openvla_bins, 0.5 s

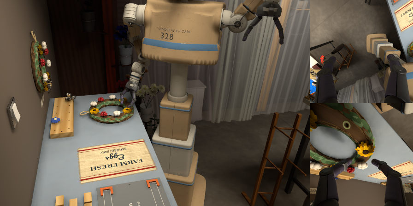R -181 6 1677, -34 94 6, 76 32 -57, 49, tips 0 -32 146, 0 34 146. L 454 -268 1140, -3 89 46, -97 -14 21, 126, tips 0 75 146, 0 -74 147. Base. Camera 1719, 3 -89 -46

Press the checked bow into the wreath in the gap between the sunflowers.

48 108 154 127 155 143 197 128 114 128 128 141 128 127 128 128 128 128 128 255 128 128 128 128 128 128 128 128 128
